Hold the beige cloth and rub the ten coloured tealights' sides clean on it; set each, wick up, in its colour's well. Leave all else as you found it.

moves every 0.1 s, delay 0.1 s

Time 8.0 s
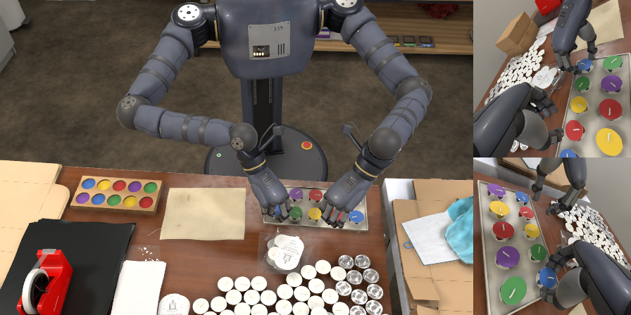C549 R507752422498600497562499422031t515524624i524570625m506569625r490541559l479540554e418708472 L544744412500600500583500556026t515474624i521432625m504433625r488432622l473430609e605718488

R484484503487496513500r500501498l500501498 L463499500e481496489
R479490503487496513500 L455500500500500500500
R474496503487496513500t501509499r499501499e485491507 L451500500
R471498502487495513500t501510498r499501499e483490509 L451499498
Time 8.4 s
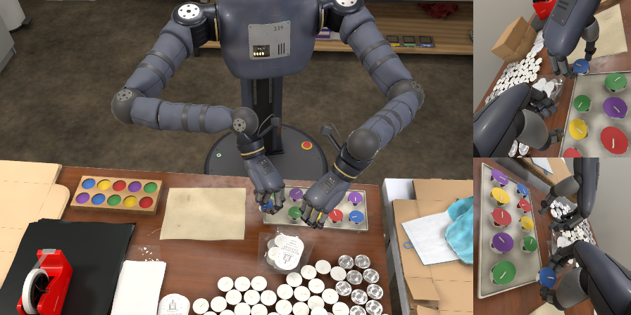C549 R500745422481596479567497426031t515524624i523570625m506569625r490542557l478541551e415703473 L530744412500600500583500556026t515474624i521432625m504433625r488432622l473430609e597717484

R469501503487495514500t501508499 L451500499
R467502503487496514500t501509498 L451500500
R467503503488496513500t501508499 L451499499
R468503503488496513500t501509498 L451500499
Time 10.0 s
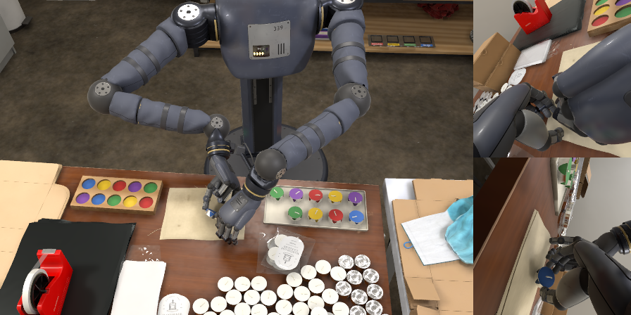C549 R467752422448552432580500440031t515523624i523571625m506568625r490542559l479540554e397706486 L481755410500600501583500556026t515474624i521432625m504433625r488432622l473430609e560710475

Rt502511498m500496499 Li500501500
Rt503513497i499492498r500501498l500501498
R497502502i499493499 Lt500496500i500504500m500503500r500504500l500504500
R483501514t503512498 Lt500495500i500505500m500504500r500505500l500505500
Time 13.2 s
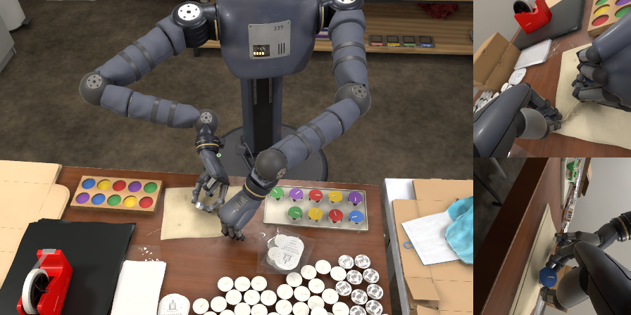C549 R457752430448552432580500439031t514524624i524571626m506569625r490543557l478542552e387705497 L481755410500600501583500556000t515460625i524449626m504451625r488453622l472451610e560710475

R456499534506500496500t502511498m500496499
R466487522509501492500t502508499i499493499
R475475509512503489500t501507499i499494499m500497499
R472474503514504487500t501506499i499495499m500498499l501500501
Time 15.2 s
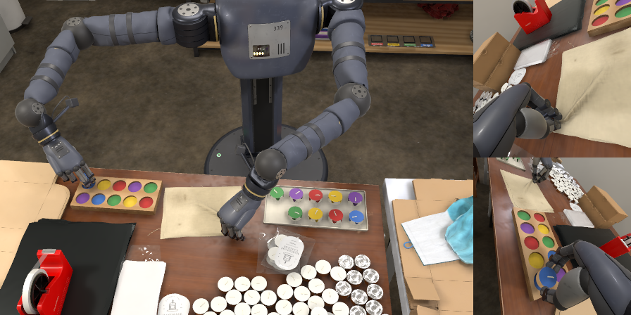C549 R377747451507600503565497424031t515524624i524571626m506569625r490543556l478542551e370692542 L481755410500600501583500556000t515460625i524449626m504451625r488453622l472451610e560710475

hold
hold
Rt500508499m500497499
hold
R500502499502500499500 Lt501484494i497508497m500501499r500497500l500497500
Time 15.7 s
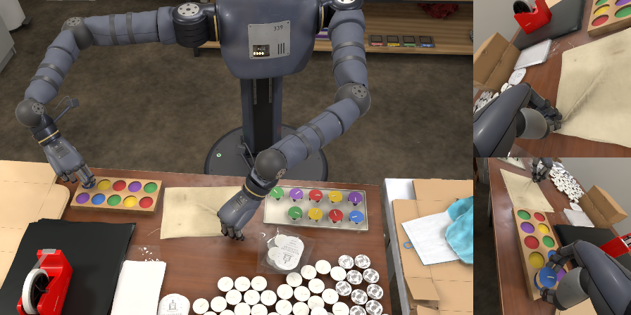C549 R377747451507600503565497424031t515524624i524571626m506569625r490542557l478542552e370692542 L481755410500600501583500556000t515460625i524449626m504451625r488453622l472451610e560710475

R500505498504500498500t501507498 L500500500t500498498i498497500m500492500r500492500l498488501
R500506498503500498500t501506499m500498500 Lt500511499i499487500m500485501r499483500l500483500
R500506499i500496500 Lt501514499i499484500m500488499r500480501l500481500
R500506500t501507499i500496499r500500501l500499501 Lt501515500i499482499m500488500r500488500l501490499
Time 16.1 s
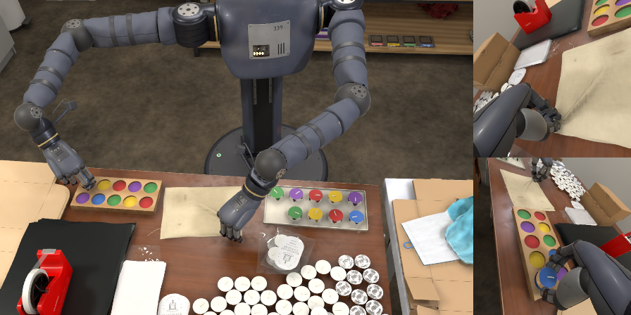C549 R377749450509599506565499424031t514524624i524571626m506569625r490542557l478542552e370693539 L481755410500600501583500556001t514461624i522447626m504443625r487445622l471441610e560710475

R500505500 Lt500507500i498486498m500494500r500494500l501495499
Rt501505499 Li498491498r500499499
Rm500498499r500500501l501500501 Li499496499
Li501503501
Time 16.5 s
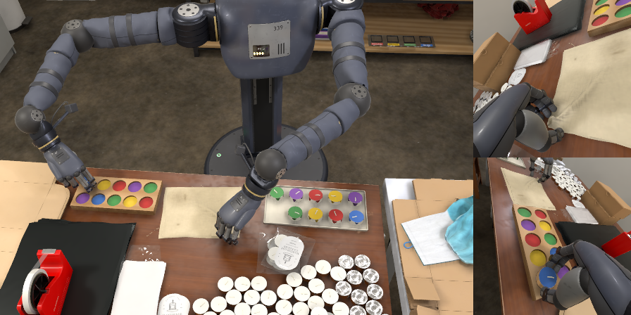C549 R377751450509599507565499424031t514524624i524571625m506569625r490542558l478541553e370693539 L481755410500600501583500556029t515474624i520429624m504433625r487432622l472430609e560710475

Rt501507499 Li501505501
Rt501508499 Li501505501
Rr500500499l500500499
Rm500498499 Lt500497500i500499500m500501500r500504500l500504500
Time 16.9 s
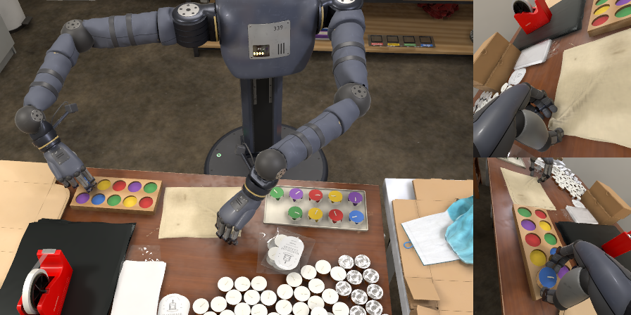C549 R377751450509599506565499424031t514524624i524570625m506569625r490542559l479541554e370693539 L481755410500600501583500556027t515474624i521432625m504432625r487432621l472430609e560710475

Rt500504499i500498500m500499500 Lt500498500e502495499
Rt500499500i500499500m500499500r500500501l500500501 L500499500t500501500i500497500m500498500r500499500l500499500
Rt500498500i500501500m500501500r500500501 L501497499t500505500i500497500m500495500r500493500l500494500
Rt500497500i500503500m500503500 L500495500t500506500i500497500m500495500r500492500l500492500
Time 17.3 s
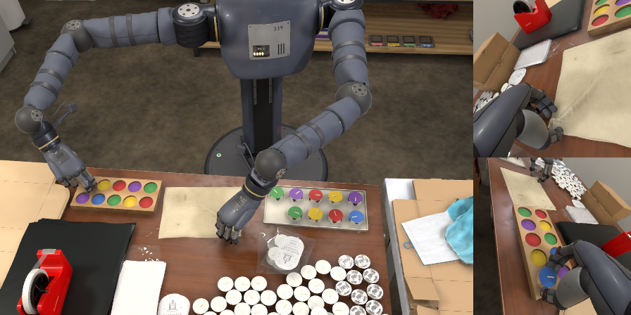C549 R377751450509599506565499424032t514523624i525571626m507569625r490542559l478541553e370693539 L481755410500600501583500556026t515473624i521431625m504433625r487435621l472433609e561708475

R502495500t500497500i500504500m500505500 L500492500
R503485500t500493500i500507500m500508500r500499502l501500501 L501490500
R514480497i499505500r500500502l500500502 L504486500
R531482493t501496500r500500503l500500503 L508481500e509488498
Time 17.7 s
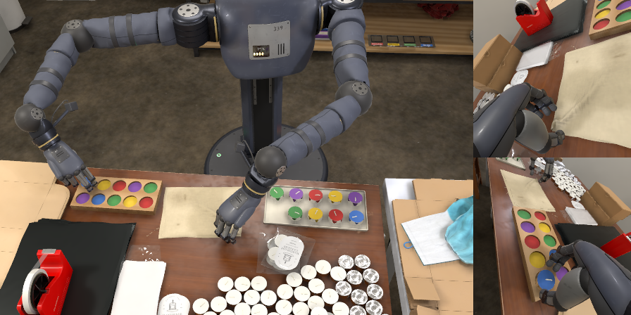C549 R378748450509599506565499424041t514519625i525576626m507574625r490542560l478541554e370693540 L481752410500600501583500556035t515478624i521428625m504428625r487427621l472425609e561707475

R545488490500501501500r500500503 L516479500
R552494489499501501500 L525481499
R554498489499500501500r500500502l500500502 L531486499
R555500488499500501500r500500502 L533490499
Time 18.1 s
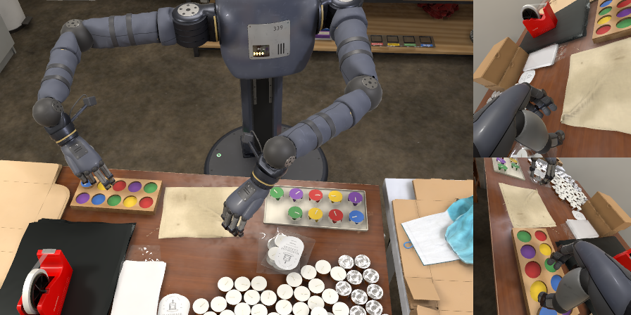C549 R395743446508599506565499424048t515515625i524578626m507578625r490541563l478540557e370692539 L487744410500600500583500556036t515478624i521428625m504428625r487427621l472425609e568703474

R555501488 L535493499
R554500489r500499501l501499501 L535496499
R554499489499501501500 L535498499e528499505
R554500488r500499501 L535498499
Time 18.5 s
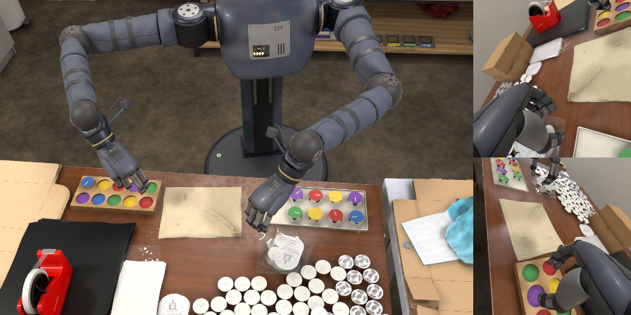C549 R418743442507600505565499424048t515515625i524578626m507578625r490541565l478540559e371693531 L502741410499600500583500556036t515478624i521428625m504428625r487427621l472425609e580703476

R554500488 L536498499
R554500489499500501500 L536498499
R554500489499501501500 L535498499
R555500488 L535498499
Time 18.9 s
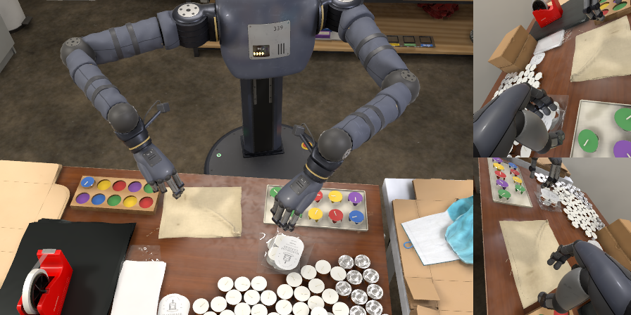C549 R442743437505600504564500423048t515515625i524578626m507578625r490540566l479539559e375694516 L518740410500600500583500556036t515478624i521428625m504428625r487427621l472425609e592703479

R554500488 L535498499
R554500488499500501500 L535498499
R554500489e528485458 L535498499e520497509
R554500489499501501500e531482460 L535498499
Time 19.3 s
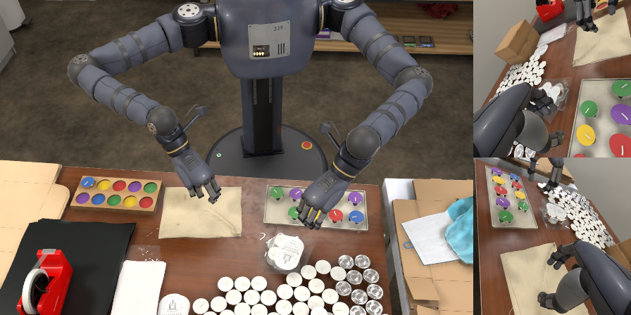C549 R466743432504600504563500423048t515515625i524578626m507578625r490540566l479539559e385696498 L533739409499600500583500556036t515478624i521428625m504428625r487427621l472425609e601704483

R553499488 L536497499
R554501489499501501500 L535497499
R554500488 L535498498
R554500488499500501500e544496469 L535498499
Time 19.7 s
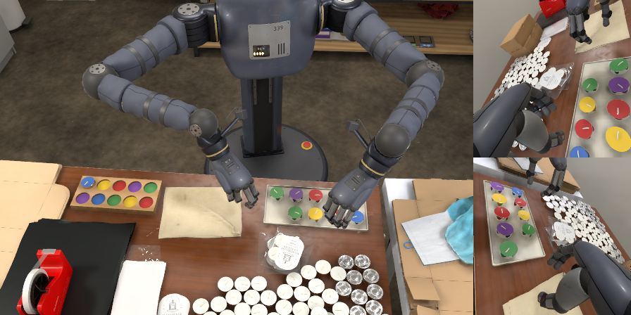C549 R489743427503600503563500422048t515515625i524578626m507578625r490540566l479539559e401691482 L548738409499600500583500556036t515478624i521428625m504428625r487427621l472425609e609703487

R554500489 L535498499e513497508
R554499489499501501500 L533498499
R553501489 L529498499
R553505489499501500500 L522500500
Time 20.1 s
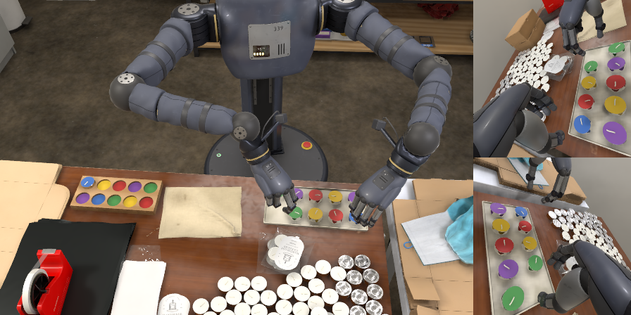C549 R513743423501600502562501422048t515515625i524578626m507578625r490540566l479539559e421689469 L563737409499600500583500556036t515478624i521428625m504428625r487427621l472425609e615703491

R544511490 L513499499
R529518494499500501500 L506499500
R514517496
R505509499
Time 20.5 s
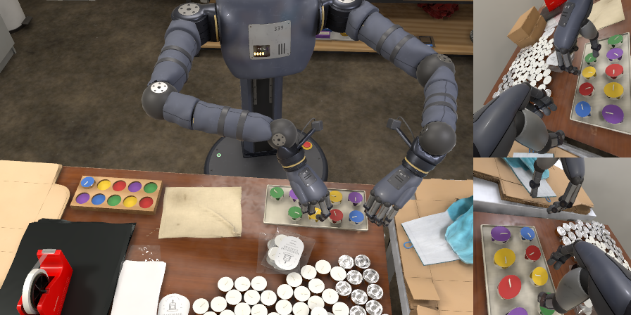C549 R532748419500600501562501421048t515515625i524578626m507578625r490540566l479539559e440693464 L570737409499600500583500556036t515478624i521428625m504428625r487427621l472425609e617703493

hold
L499500500
hold
hold
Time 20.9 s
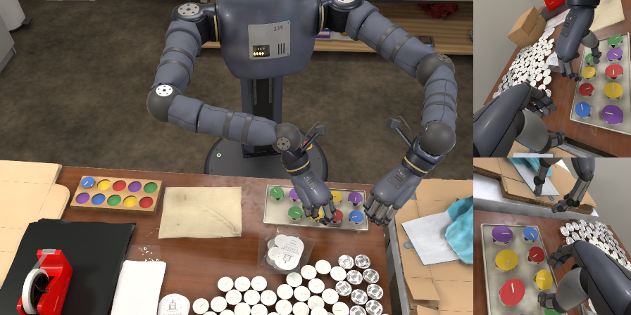C549 R533750419500600501562501421048t515515625i524578626m507578625r490540566l479539559e442694464 L570737409500600500583500556036t515478624i521428625m504428625r487427621l472425609e617703493

hold
R500507500t500505500i500495500m500496501 Lt500495500i500504500m500505500r500505500l500505500
R500513500
R500511500t500505500i500495500m500495500 Lt500496500i500504500
Rt500505500i500494500m500494500 Lt500497500i500501500m500501500
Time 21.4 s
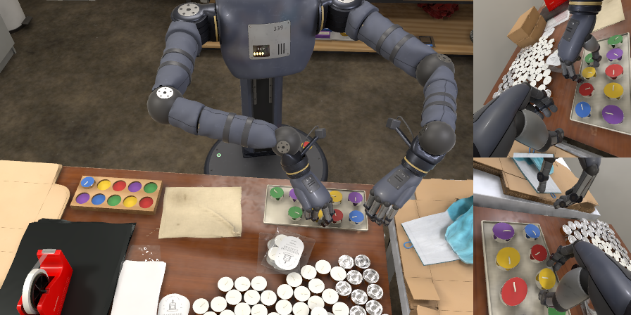C549 R533753419500600501562501421041t515519625i524574626m507575626r490540566l479539559e442696464 L570737409500600500583500556028t515474624i521431625m504432625r487431621l472429609e617703493

R500500500499501500500t500504500 Lt501492498i500503499m500502499
Rt500501500i500499500m500499500 Lt500499500i500501500m500501500
R500500500500500500500t500506499i500497499m500498499r500500499 Lt500502500m500499500
Rt501513497i499494498m500495498r500500497l500500497 Lm500499500
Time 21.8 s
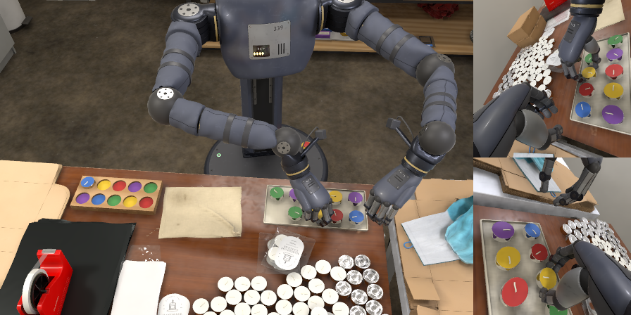C549 R533754418500600500561500421034t515521625i524571626m507570626r490540566l479539559e442696464 L570737409500600500583500556022t516470624i521433625m504434625r487432621l472430609e617703493

Rt501517496i499491498m499493497l501500497 Lm500499500
R500498501r500500497 L498500500
R499492501498499501500i499490498m500493498r500500497l501501498 L487500501
R497485501496499503500l501500498 L473501502
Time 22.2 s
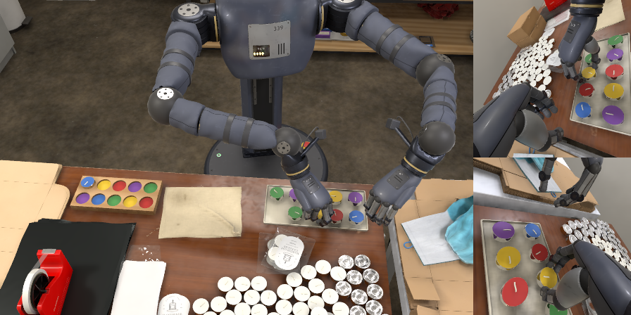C549 R533753419500600500561500421030t515524624i524570625m506569624r490540563l479539556e442696464 L569737409499600500583500556026t515473624i521433625m504433625r487432621l472430609e617703493

R488480502493498507500i499491498r500500497l500500498 L459501503
R478479504490496511500t502514497r500500497l500500498e489477502 L450501503500499500500
R467485505488495513500t502513497i499492498m500495498l500500498e479477505 L447501503
R459493506487495513500t502512498i499493499m500495499r500501497l500501498e474484507 L447501503
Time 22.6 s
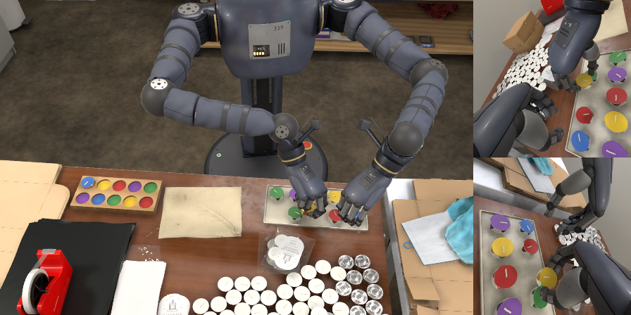C549 R526745419488598487565498424030t515524624i524570625m507568625r490540559l479540554e439690464 L551737410500600501583500556026t515473624i521433625m504433625r487432621l472430609e611704489

R453499507487496514500m500496499l500501498e468489510 L447502503e476496486
R450501507487496514500t501511498e465492512 L447501503499499500500
R449502507487496514500t501510498i499494499r500501499l500501499e464493514 L448500503
R449502507487495513500t500508498i499495499m500497499e465495516 L448501503
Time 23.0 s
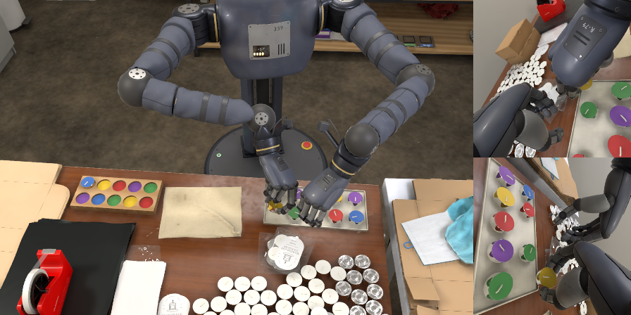C549 R505744421471589466571496429031t515524624i524570626m507569625r490541557l478541551e425684468 L528738410500600500582500557026t515473624i521433625m504433625r487432621l472430609e601702482

R450502507487495513500t500506499m500498500r499502499e464499518 L448502503500499500500
R450502506487496514500t500505499i499496499r499501500l500500501e466500519 L447501503
R451504506487496514500r500501501e469502520 L447501503
R453504506487496514500t501506499r500500501e470504521 L448503503
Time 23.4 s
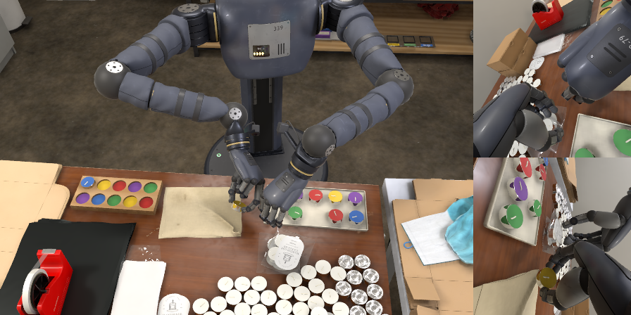C549 R482744422458573447576497435032t515523624i524570626m507569625r490542556l478542551e410683476 L505739411500600500582500558026t515473624i521433625m504433625r487432621l472430609e586701477

R461504506488496513500i500496499r500500501e474506519 L450509503500499500500
R470504504489496511500e482506515 L453516503
R483503502493497508500e490505508 L464527502e469508500
R494502501496499505500t501507499e497503502 L477534501e480509502
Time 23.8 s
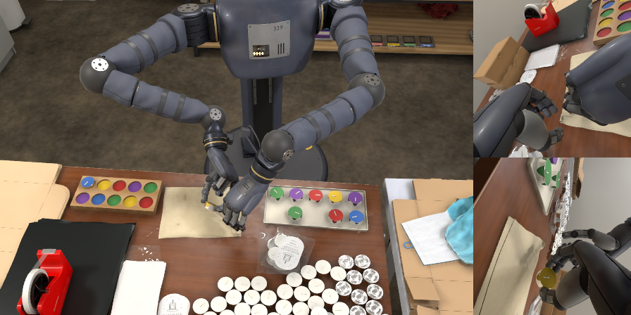C549 R466746424451555433580499440032t515523624i524570625m507569625r490542558l478542552e399686484 L483744412500600501581499558026t515473624i521433625m504433625r487432621l472430609e568701474

R499504500 L490530500e490510502
R501506500500500501500 L497521500e497509502
R500508500i499495499 L500510500
R500510500
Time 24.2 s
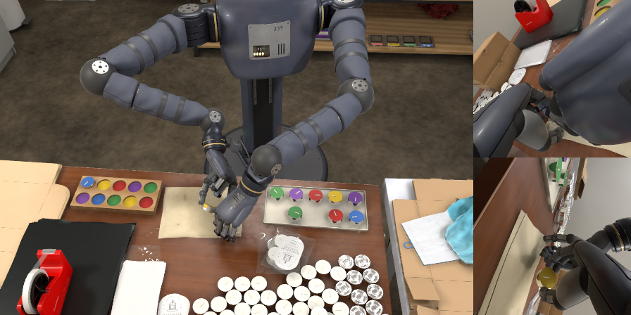C549 R465747424449552431581500441032t515523624i524570625m507569625r490542558l478542552e398687484 L479755412500600501581499559026t515473624i521433625m504433625r487432621l472430609e561705474

R500512500
R501512500
R501508501
hold
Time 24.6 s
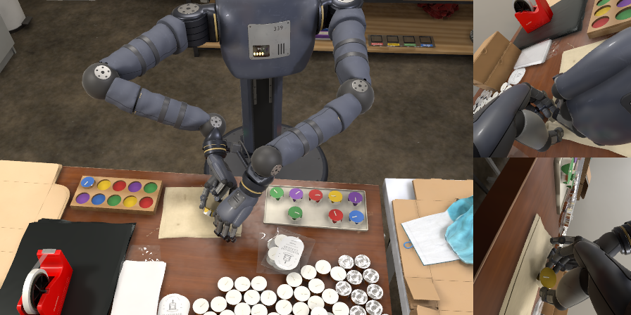C549 R465752424449552431581501441032t515523624i524570625m507569625r490542558l478542552e399690483 L479755412500600501581500558026t515473624i521433625m504433625r487432621l472430609e562705474

R500500500
L500501500
hold
Li500499501
R490500507 Lt500496500i500504500m500504500r500505500l500505500
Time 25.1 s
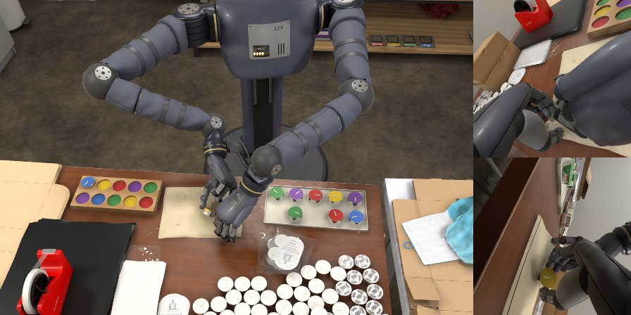C549 R465752424449552431581500441032t515523624i524570625m507569625r490542558l478542552e399690483 L479755412500600500581500558026t515473624i521433625m504433625r487432621l472430609e562705474

R473501520499500500500
R460501530e460509544 Li500506500m500505500r500505500l500505500
R456501532e458510555 Lt500497500i500505500m500505500r500505500l500505500e499502500
R456501531e462511562 Lt500497500i500505500r500505500l500505500
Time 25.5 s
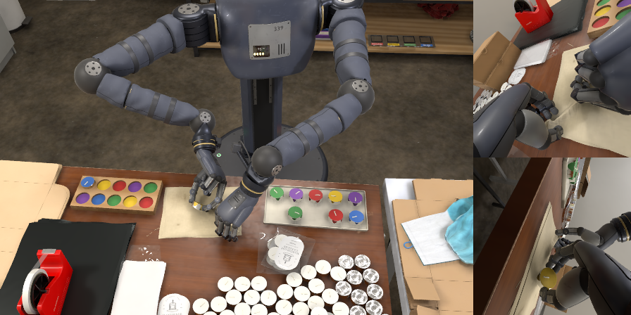C549 R456752431449551431581500441032t515523624i524570625m507569625r490542558l478542552e389692493 L479755412500600500581500558019t515470624i521436625m504437625r487437621l472435609e562706474

R457501531 Li500506500m500505500r500505500l500505500
R477499517 Lt500497500i500506500m500505500r500505500l500505500
R512496491 Lt500497500i500506499m500505500r500505500l500505500
R539496471 Lt500496500i500507499m500505500r500505500l500505500
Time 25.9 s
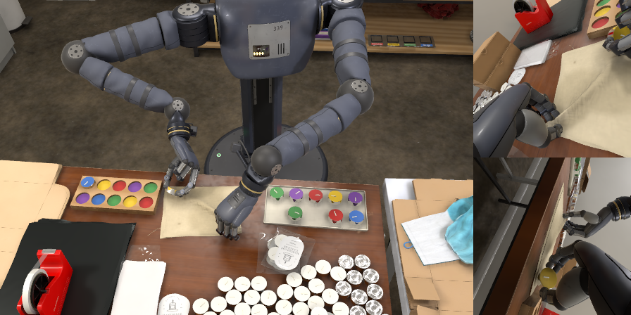C549 R439752442449551431581499441032t515523624i524570625m507569626r490542558l478542552e375695517 L479755412500600500581500558010t515467624i521443626m504442625r487443622l472441609e561706475

R548499465 Lt499496500m500505500r500505500l501505500
R547502466 Lt499496500i500504500m500505500r500505500l501505500
R546504467e542502449 Lt499496500i500504499m500505500r500505500l500505500
R525503483e526501473 Lt500495500i500505499m500505500r500504500l500504500
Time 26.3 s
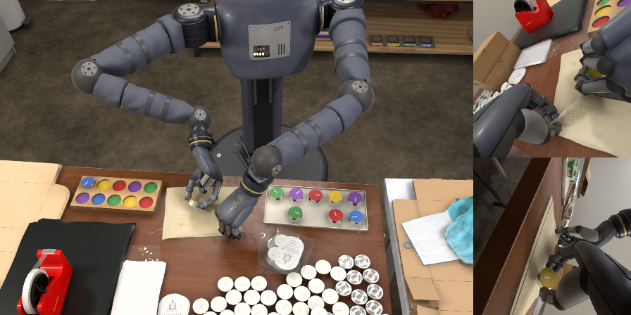C549 R458752429449551431581500441032t515523624i524570625m507569626r490542558l478542552e390695492 L479755412500600501581500559000t515464624i521448625m504449625r487449622l473447609e562706475

R489501509t500508499m500497499e488499512 L501501500t500494500
R461501529e465500540 L501501500t500495498i499502499m500501499
R452501534e459499553 L501501500t501487496i499507498m500504498
R453501534 Lt502480493i499510496m501507497
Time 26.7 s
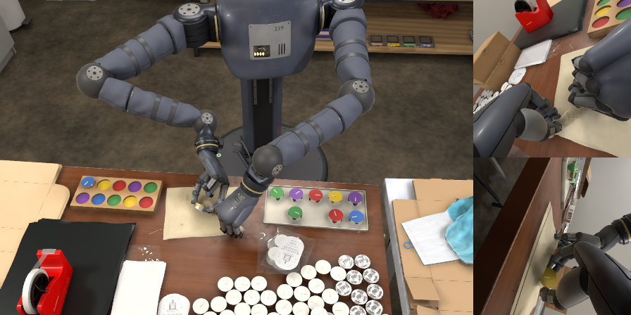C549 R457752430449551431581500441032t514523625i524570625m507569625r490542558l478542552e389695493 L479755412500600500581500558000t515463626i521449626m504451626r487453622l472451609e562706475

R454501533t501507499l501499501 L503501499t502478492i499512496
R474499519t501506499r500499501
R511496492t501505499i500496499l501499502
R539495471i500496500m500498499r500499502
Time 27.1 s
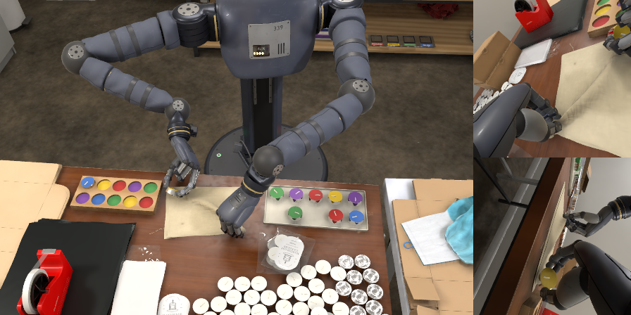C549 R439752442449551431581499441032t514523625i524570625m507569625r490542558l478541553e375695517 L480755412500600500581500558000t515463625i522450626m505452626r487453622l472451609e562706474

R548499464e536498435
R547502466t501506499e542498440
R545503467e543501449
R525504483e525503474
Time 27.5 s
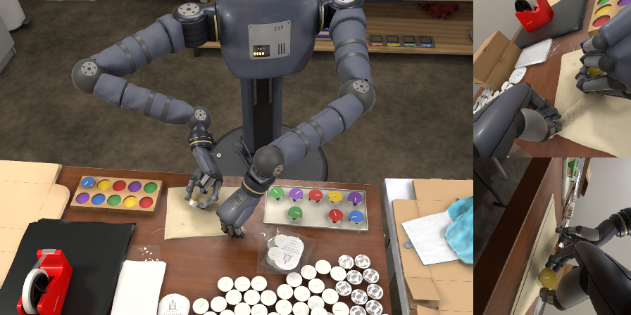C549 R458752429449551431581500441032t514522625i524569626m507569625r490541560l479540554e390695492 L480755412500600501581500559000t515463625i522450626m505452626r487453622l472451609e562706475

R489502509t501505499r500500501l500500501e490500511
R461500528t501504499i499497499
R452500534r500500502l500500502
R453501534501499499500t501505499
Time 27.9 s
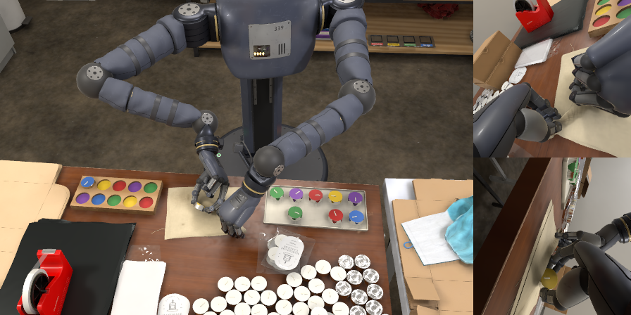C549 R457753430449551431580500441032t515522624i524569626m507569625r490541561l478540555e389695493 L480755412500600500581500559000t515463625i522450626m505452626r487453622l472451609e562706475

R454500533504500498500t501509499i500496499m500496499l501500500
R461492525507501495500t501512498i500494499m499495499r500501497l501500498
R475478511511503491500t501513498m499494499
R481472502513504488500t501511498l500500498
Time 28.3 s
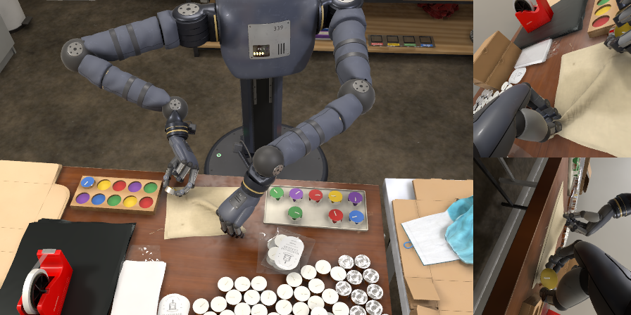C549 R437752443451557434581500441031t515523624i524569626m507569625r490541561l479540555e374695522 L480755412500600501581500558000t515463625i522450626m505452626r487453622l472451609e562706474

R476477501513504488500t501509499i499495499m500496499r500501497l500501498
R467486503513504488500t500507499i499496499
R463493503514504487500t500506499m500497499r500500499
R461497503514504487500t500505499i499497499m500498499r500499502l500500501
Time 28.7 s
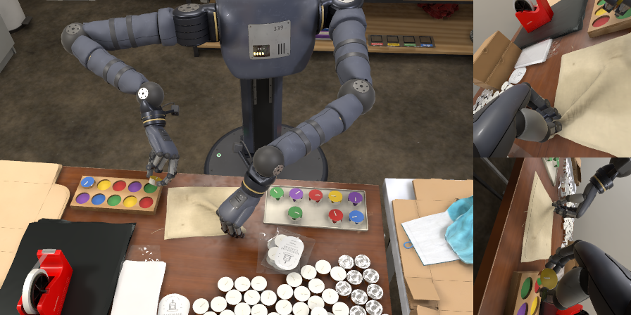C549 R427743445459576449577498436031t515523625i524569626m506569626r490543558l479541553e370694539 L480755412500600501581500558000t515463625i522450626m505452626r487453622l472451609e562706475

R462499503513504487500t500504499r500499503l500499502e501507521
R461500503513505487500i500498499r500499503l500499503e501508514
R461499503514504487500i500498500m500499500r500499503l501499503
R462500503514504487500t501507499i500497500m500498500
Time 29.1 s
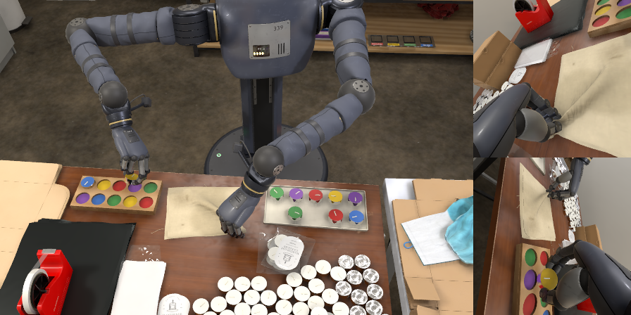C549 R410742447473591468572497431032t515522625i524569625m506569625r490541560l478540554e370697548 L480755412500600501581500558000t515463625i522450626m505452626r487453622l472451609e562706475

R462501503514504488500t501510498i499495499m500496499r500500499l500500499
R464503503513504488500r500500497
R468506502513504487500t500508499i499496499l500500498
R478507501510503490500t500506499m500497499r500501498l500501498
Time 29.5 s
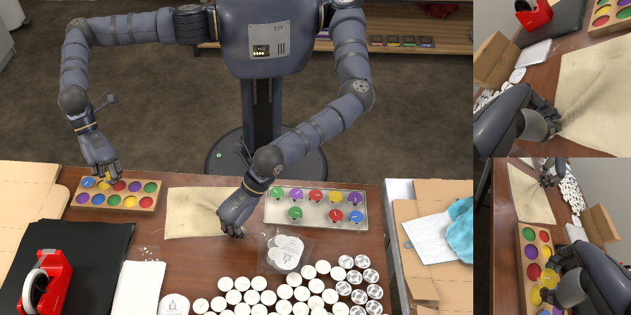C549 R394743449490599489567499426031t515523624i524569625m506569625r490541560l478540555e370697548 L480755412500600500581500558000t515463625i522450626m505452626r487453622l472451609e562706475

R491508500505501496500r499501500l501501499
R499507500
Rr500500501l501500501
hold
